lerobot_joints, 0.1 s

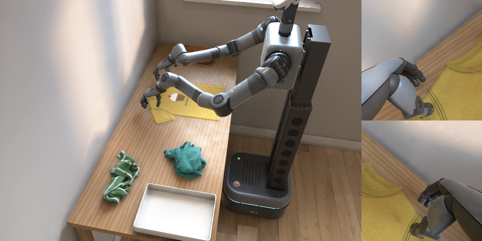R joints 41 22 -39 75 18 -66 43, 706 -110 43, 0 0 -100, 100 2 0, 49, tips 17 14 124, 26 79 125, 6 80 125, -16 80 121. L joints 48 39 -56 81 31 -60 55, 705 157 42, 0 1 -100, -100 -1 0, 50, tips 17 -14 124, 27 -80 125, 6 -80 125, -16 -80 121. Torso joints 699. Base. Camera 265 1555 1208, 14 -73 -66, -98 -20 1
{"right_j1.pos": 41.3, "right_j2.pos": 21.9, "right_j3.pos": -38.7, "right_j4.pos": 75.1, "right_j5.pos": 18.3, "right_j6.pos": -66.3, "right_j7.pos": 42.7, "right_grip.pos": 51, "right_thumb_x.pos": 17.0, "right_thumb_y.pos": 14.1, "right_thumb_z.pos": 123.6, "right_index_x.pos": 26.5, "right_index_y.pos": 79.3, "right_index_z.pos": 124.6, "right_middle_x.pos": 5.6, "right_middle_y.pos": 80.2, "right_middle_z.pos": 124.7, "right_ring_x.pos": -15.6, "right_ring_y.pos": 80.5, "right_ring_z.pos": 121.0, "left_j1.pos": 47.8, "left_j2.pos": 38.9, "left_j3.pos": -56.2, "left_j4.pos": 80.5, "left_j5.pos": 31.0, "left_j6.pos": -59.9, "left_j7.pos": 55.2, "left_grip.pos": 52, "left_thumb_x.pos": 17.0, "left_thumb_y.pos": -13.9, "left_thumb_z.pos": 123.7, "left_index_x.pos": 26.5, "left_index_y.pos": -79.8, "left_index_z.pos": 124.8, "left_middle_x.pos": 5.6, "left_middle_y.pos": -80.2, "left_middle_z.pos": 124.6, "left_ring_x.pos": -15.6, "left_ring_y.pos": -80.4, "left_ring_z.pos": 120.9, "t1.pos": 699.5, "forward.pos": 0.0, "left.pos": 0.0, "turn_left.pos": 0.0}

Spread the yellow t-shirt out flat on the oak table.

{"right_j1.pos": 41.2, "right_j2.pos": 21.9, "right_j3.pos": -38.7, "right_j4.pos": 75.0, "right_j5.pos": 18.2, "right_j6.pos": -66.2, "right_j7.pos": 42.7, "right_grip.pos": 52, "right_thumb_x.pos": 17.1, "right_thumb_y.pos": 13.8, "right_thumb_z.pos": 123.6, "right_index_x.pos": 26.4, "right_index_y.pos": 79.5, "right_index_z.pos": 124.6, "right_middle_x.pos": 5.6, "right_middle_y.pos": 80.4, "right_middle_z.pos": 124.7, "right_ring_x.pos": -15.8, "right_ring_y.pos": 80.6, "right_ring_z.pos": 120.9, "left_j1.pos": 47.6, "left_j2.pos": 38.9, "left_j3.pos": -56.2, "left_j4.pos": 80.5, "left_j5.pos": 30.9, "left_j6.pos": -59.7, "left_j7.pos": 55.3, "left_grip.pos": 52, "left_thumb_x.pos": 17.1, "left_thumb_y.pos": -13.5, "left_thumb_z.pos": 123.7, "left_index_x.pos": 26.6, "left_index_y.pos": -79.5, "left_index_z.pos": 124.8, "left_middle_x.pos": 5.6, "left_middle_y.pos": -80.3, "left_middle_z.pos": 124.6, "left_ring_x.pos": -15.9, "left_ring_y.pos": -81.0, "left_ring_z.pos": 120.9, "t1.pos": 699.4, "forward.pos": 0.0, "left.pos": 0.0, "turn_left.pos": 0.0}
